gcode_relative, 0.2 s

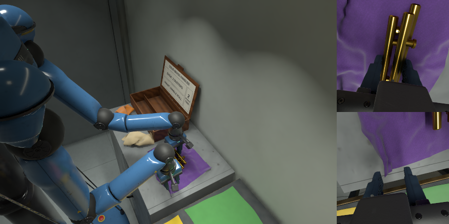R 426 -219 67, 15 0 -99, 99 -4 15, 40. L 534 -72 43, 0 0 -100, 100 4 0, 38. Base. Camera 171 -632 880, 38 66 -65, 87 -50 0

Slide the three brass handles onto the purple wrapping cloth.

T2 G91 G1 X11.2 Y-7.3 Z-6.8 A0.0 B0.1 C0.5 S0.0
